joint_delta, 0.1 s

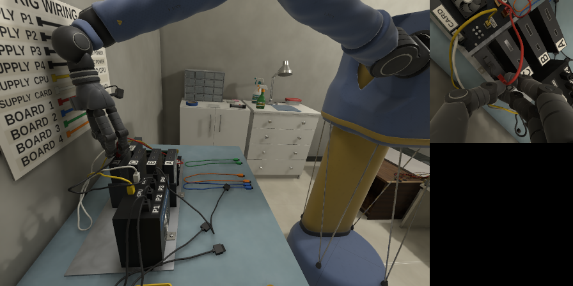R joints 145 66 108 48 62 62 99, 293 -1134 978, 8 23 -97, 61 76 23, 0, tips 0 -4 174, 15 14 178, -15 3 175. Torso joints 685. Base. Camera 787 -902 1231, -91 9 -41, 7 100 7

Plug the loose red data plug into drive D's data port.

R491500500505498489494500t500523486i500474488m500483492 B500500500
